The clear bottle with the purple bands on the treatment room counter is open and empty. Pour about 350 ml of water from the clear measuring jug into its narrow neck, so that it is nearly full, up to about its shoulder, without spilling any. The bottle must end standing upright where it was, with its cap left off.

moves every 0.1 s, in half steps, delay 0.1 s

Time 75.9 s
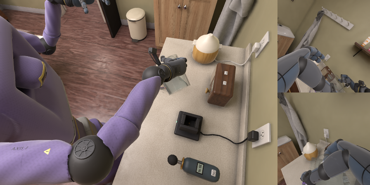C561 R522633354495568573600502505015t540496602i526527568m507527568e465584258 L446594406563521425425492434083t517511604i526408607m507408607e356643410

R500504488509500505500
R499500490509502505500
R498500492508500502500
R499500494506500501500
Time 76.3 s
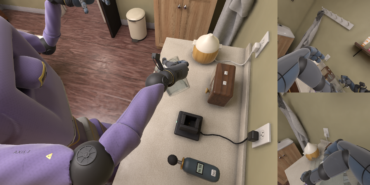C561 R523635352492562578600506505015t540496602i526527568m507527568e464586256 L446594406563521425425492434083t517511604i526408607m507408607e356643410

R498498496
hold
R497496498
R497496498
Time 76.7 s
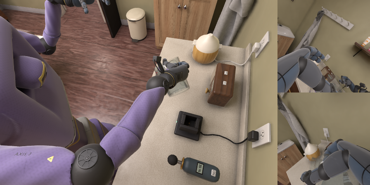C561 R523635352492561579600506505015t540496602i526527568m507527568e464587255 L446594405563521425425492434083t517511604i526408607m507408607e356643410

hold
hold
hold
hold
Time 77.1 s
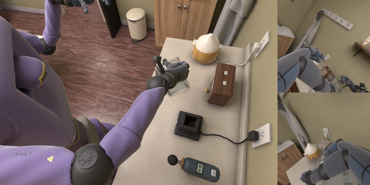C561 R523635352492561579600506505015t540496602i526527568m507527568e464587255 L446594405563521425425492434083t517511604i526408607m507408607e356643410

hold
hold
hold
hold
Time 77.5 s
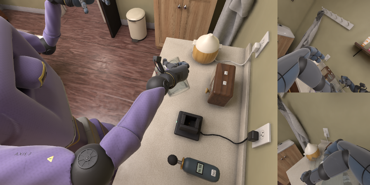C561 R523635352492561579600506505015t540496602i526527568m507527568e464587255 L446594405563521425425492434083t517511604i526408607m507408607e356643410

hold
hold
hold
hold
